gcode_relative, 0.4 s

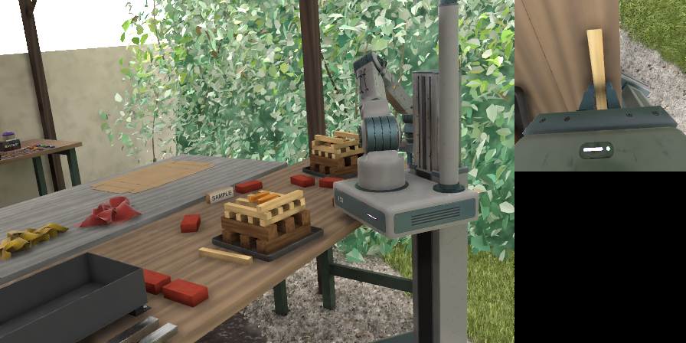R -338 -418 24, 1 0 -100, -52 85 0, 19. Base. Camera 878 1402 585, -28 -93 -24, -95 30 -9

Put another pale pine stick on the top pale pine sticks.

G91 G1 X32.1 Y-7.1 Z61.6 A-0.1 B0.0 C6.9 S12.0
